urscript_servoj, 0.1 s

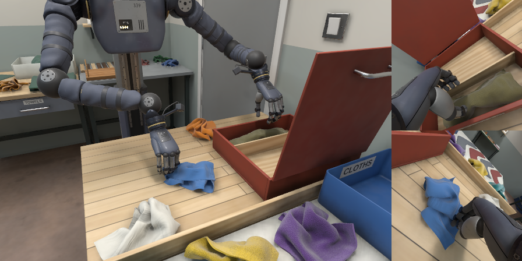R joints 44 16 -78 82 13 -64 67, 541 0 825, -1 0 -100, 99 15 -1, 0, tips 13 60 114, 21 48 122, 3 50 122, -13 56 122, -30 58 110. L joints 4 53 -11 106 37 -61 27, 506 394 927, 0 0 -100, -100 -8 0, 50, tips 15 -14 124, 21 -79 125, 4 -79 125, -13 -79 122, -27 -82 110. Torso joints 809. Base. Camera 1165 -195 1304, -81 37 -46, 41 91 1
servoj([0.7724, 0.2825, -1.3687, 1.4317, 0.2352, -1.1086, 1.1637]) # right
rq_move(255) # right
set_thumb([0.013, 0.060, 0.114]) # right
set_index([0.021, 0.048, 0.122]) # right
set_middle([0.003, 0.050, 0.122]) # right
set_ring([-0.013, 0.056, 0.122]) # right
set_little([-0.030, 0.058, 0.110]) # right
servoj([0.0632, 0.9296, -0.1889, 1.8458, 0.6518, -1.0620, 0.4702]) # left
rq_move(122) # left
set_thumb([0.015, -0.014, 0.124]) # left
set_index([0.021, -0.079, 0.125]) # left
set_middle([0.004, -0.079, 0.125]) # left
set_ring([-0.013, -0.079, 0.122]) # left
set_little([-0.027, -0.082, 0.110]) # left
set_torso([0.809])
set_base([0.000, 0.000, 0.0000])

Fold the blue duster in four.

servoj([0.7827, 0.2866, -1.3599, 1.4461, 0.2689, -1.1302, 1.1457]) # right
rq_move(172) # right
set_thumb([0.013, 0.022, 0.124]) # right
set_index([0.022, 0.068, 0.125]) # right
set_middle([0.003, 0.071, 0.125]) # right
set_ring([-0.012, 0.069, 0.122]) # right
set_little([-0.029, 0.072, 0.110]) # right
set_ring([-0.013, -0.080, 0.122]) # left
set_base([0.000, 0.000, 0.0002])
